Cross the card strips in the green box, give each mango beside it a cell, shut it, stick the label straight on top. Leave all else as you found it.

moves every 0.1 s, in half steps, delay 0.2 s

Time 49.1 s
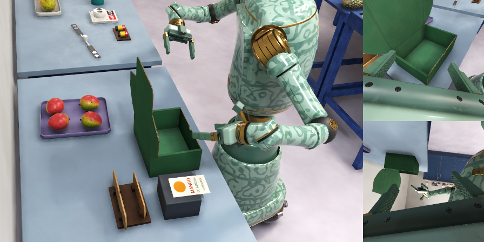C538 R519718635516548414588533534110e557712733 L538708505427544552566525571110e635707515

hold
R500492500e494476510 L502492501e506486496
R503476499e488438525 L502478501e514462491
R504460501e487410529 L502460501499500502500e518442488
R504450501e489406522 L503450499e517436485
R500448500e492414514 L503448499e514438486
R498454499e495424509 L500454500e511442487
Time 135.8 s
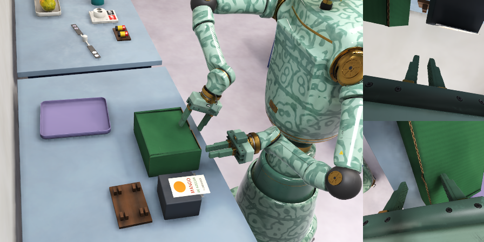C538 R528729536461591488413459473070e533645603 L540716489404505472527493404023e628695445

R499438502 L504504484447526499500
L507504483445524498504
L510506480445524498500
L515506478447524499505
R502498501 L518508475446524501500
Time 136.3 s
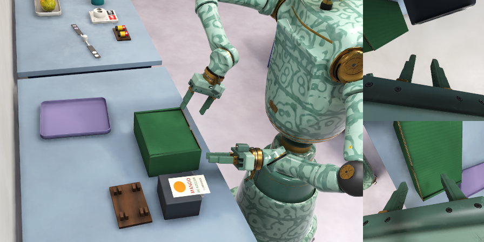C538 R528714536461591488413460473070e534632606 L541718484400499495505447416032e630682436

L519508473444522500503e522454481
L520510469445522498500e524452482
R500500500 L521510463446522496500
L522514455446524496500
L521514450448524497500
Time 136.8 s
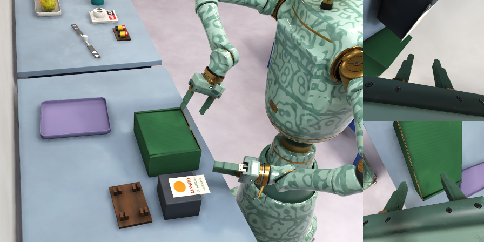C538 R528713536461591488413460473070e534632606 L546720477401502516490413452040e636670431

L518516449453524499500
L514514454461520500500
L507508471477512500500
hold
hold
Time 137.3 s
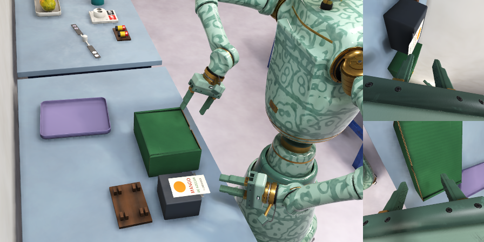C538 R528714536461591488413460473070e534632606 L550724464406514532484401495040e644661429

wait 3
L499498502
hold
L499498502
hold
hold
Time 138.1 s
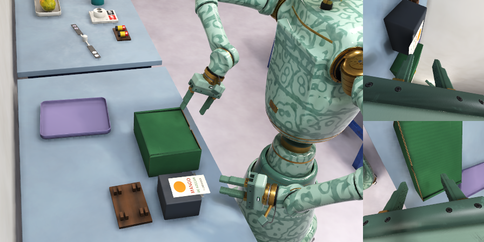C538 R528714536461591488413460473070e534632606 L550724464407515532483401496040e644661429

L493526512500498500500
L482550523
L467544524500498500500
L459520518
L462506515e461510506
L470504512
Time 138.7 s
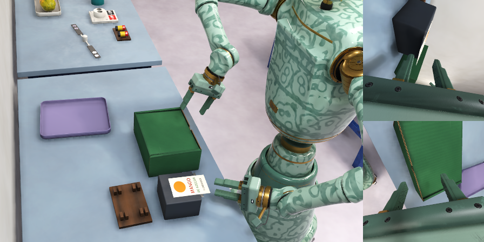C538 R528714536461591488413460473070e534632606 L546731467406514532483401496040e637666430

L476502508
L485500505
L493500502
hold
hold
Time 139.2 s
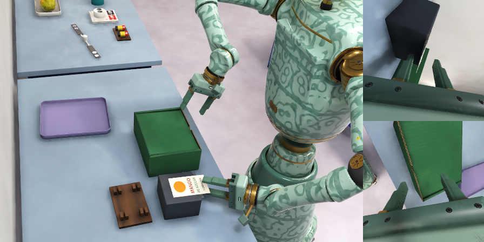C538 R528714536461591488413460473070e534632606 L539733470406514531483401496040e630668431

L502498501500500500460
hold
hold
hold
hold
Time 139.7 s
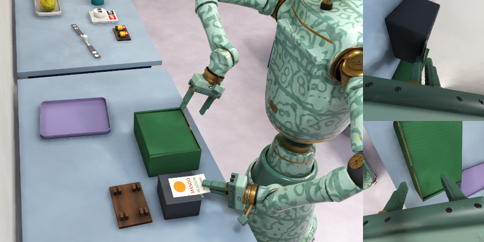C538 R528714536461591488413460473070e534632606 L539733470406515531483402496000e630669431

hold
R458502486500500477466 L500480500
R415504471497498452460 L500460500
R390494468487496444460 L500450500
R391478473479496449466 L499446502
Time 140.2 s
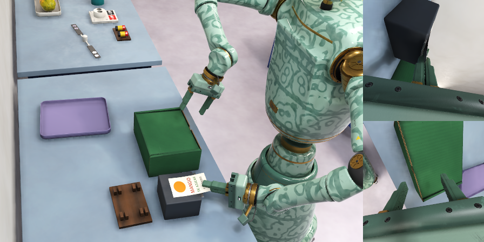C538 R526714535467594488410465473065e533634607 L538731470406514531483401496000e631668431

R397466477469494458500 L501436503
R412464483463494468500 L499428508
R445476494473496481500 L489438539499498504500
L477456575496496505500e466502504
L463470601495496507500e427514510
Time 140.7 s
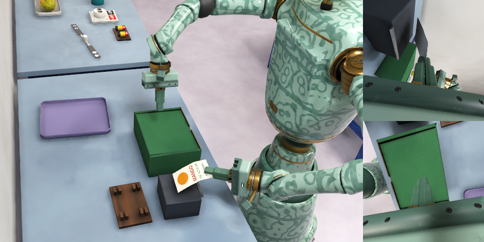C538 R499708528508595469404499471000e532649607 L538716471406515531483402496000e638660429

L454478613496496505500e406526521
L450484618499496504500e395532532
L448488617500496500500e391534544
L452500619501496496500e393538555
L456510618504496495500e399542566
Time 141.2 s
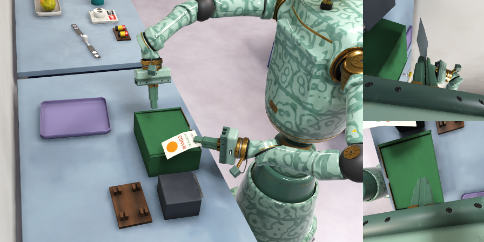C538 R496707528511593464404501471000e532650606 L528708496405511528488401498000e620665433

R500498500 L466516605504498495500e416540566
L476518585504498495500e439534558
L488514549
L497504518501500498500
hold
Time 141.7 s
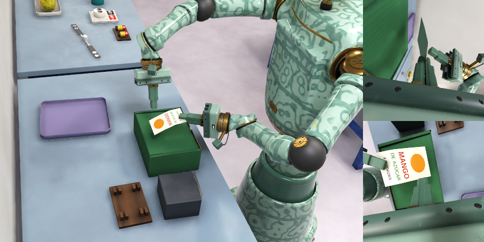C538 R496707528511593464404501471000e532651606 L518710524404514526484401495000e597675449

hold
hold
hold
hold
L501500498
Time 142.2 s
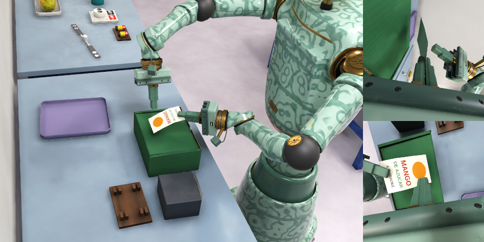C538 R496707528511593464404500471000e532650606 L517711526405515526483402495000e595675450

L501500498
hold
hold
R516520474 L510508508
R527542453500498500500 L516520515
R524560460 L515540510
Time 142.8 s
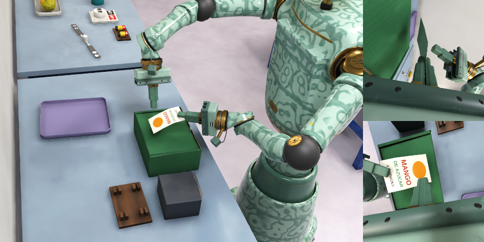C538 R496707528511593464404500471000e532650606 L517711526405515526483402495000e596675450

R510564485 L507554503
R502560501 L501554503
R499550502e505522493 L499544502e499520514
R500534500 L500530500e498512510
R500524500 L503520499e500508506
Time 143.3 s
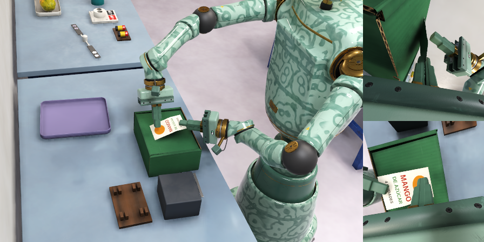C538 R500723522512593464405501470000e535659599 L519723528405515526483402495000e597683453

R502518501 L502510501
R502518501
hold
hold
R500504500
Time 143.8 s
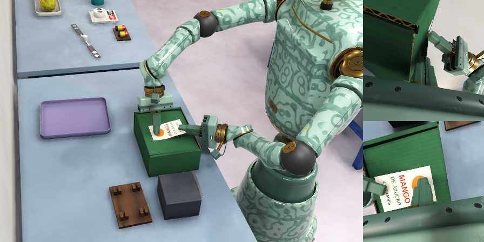C538 R500729522512593464405500470000e536662598 L519727528405515526483402495000e597685455

hold
L502498501500500500510
L502496501500500500508
L500494500500500500504
L498494499
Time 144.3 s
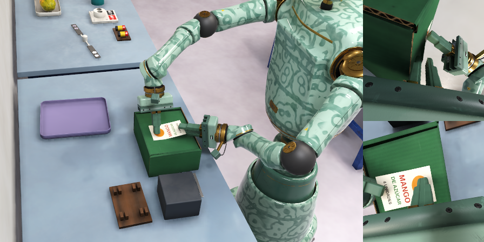C538 R500729522512593464405500470000e536662598 L520726528405515526483402495010e596685455

L503492497
L527490491
R502502501 L550484481500500500510
R504486501 L556478455e547478452
R512472502 L551470430500500500512e556460438
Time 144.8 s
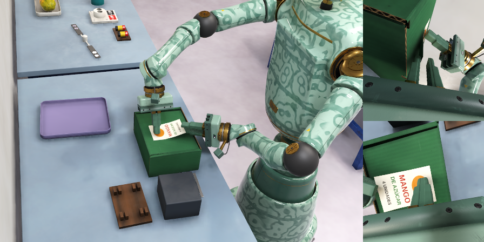C538 R500729522512593464405500470000e536662598 L523724527405515526483402495024e598684453

R536476512 L548462416e566446434
R559496521 L545460410499500502512e576442437
R547518518 L544460410e587440441
R519528505 L544462408500500500512e594442451
R504522500 L544462408e601442460
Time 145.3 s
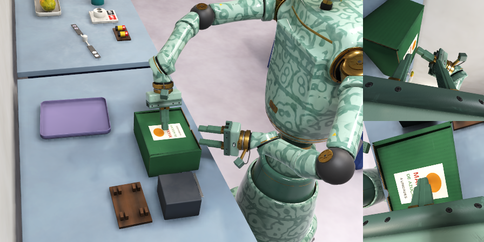C538 R508726524511593464405500470000e533659606 L536716507404515526483401495048e614674438

R503504499500500500500 L540464415e601448471
R506486502 L525478445e565470487
R511472504 L510490480
R534478513
R557496520
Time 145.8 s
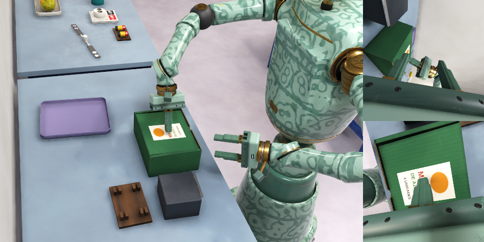C538 R510727524511593464405500470000e533660608 L546708488405515526483402495060e637660429

R545516515
R519528507
R502522501
R500508500
hold
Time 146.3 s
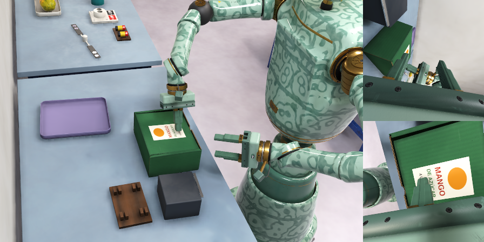C538 R518730527511593464405500470000e532659614 L545708488404515526483402495060e638660429

hold
R501472503
R502442507500500500514
R505430526e493450534
R514440546500500500531
R518450565
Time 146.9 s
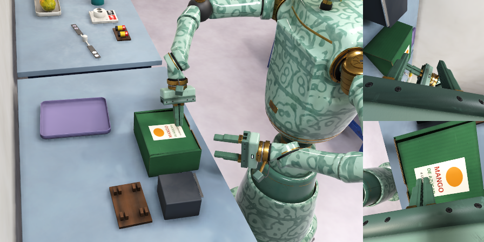C538 R518722528511593464405500470014e531656615 L545708488405515526483402495060e638660429

R520454576500500500518
R520454581
R522456581501498498519
R522456581
R520458576 L500500500
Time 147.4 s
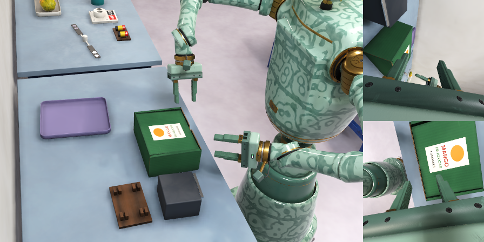C538 R523709546510593464404499471065e532646634 L545708488405515526483402495060e638660429

R514472548
R506490517
hold
hold
hold
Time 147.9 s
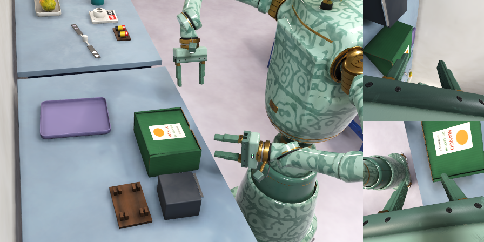C538 R526702559511593464405500470070e536641648 L545708488404515526483402495060e638660429

hold
hold
hold
hold
hold
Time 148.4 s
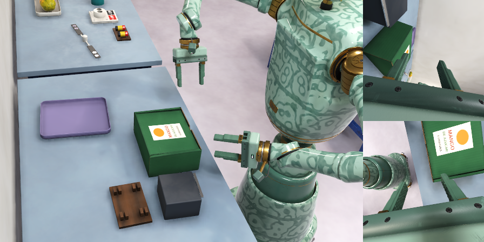C538 R526702559512593464405500470070e535641648 L545708488404515526483402495060e637660429

hold
hold
hold
hold
hold
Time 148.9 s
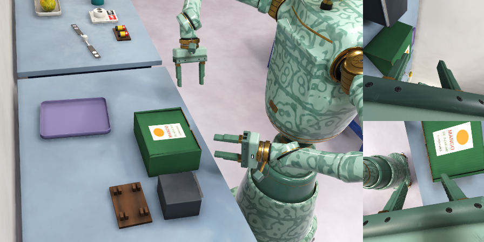C538 R526702559512593464405500470070e535641648 L545708488404515526483402495060e637660429

done
